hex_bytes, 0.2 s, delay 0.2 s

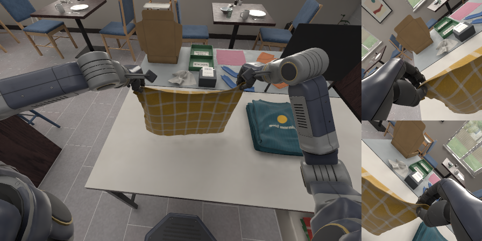R 231 374 452, -3 98 20, -18 -20 96, 0, tips 15 46 122, 22 56 125, 4 54 124, -13 51 121, -28 53 109. L -151 374 436, 1 98 20, -6 20 -98, 0, tips 17 -47 121, 22 -59 125, 4 -54 123, -12 -53 121, -28 -55 109. Base. Head 5 52. Camera 1515, 0 79 61, 100 0 0

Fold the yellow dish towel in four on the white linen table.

7F784E8CF800800800FFF8008008008008008008008008008008008008008008007F67AD8D2800800800FFF800800800800800800800800800800800800800800800800800800800800
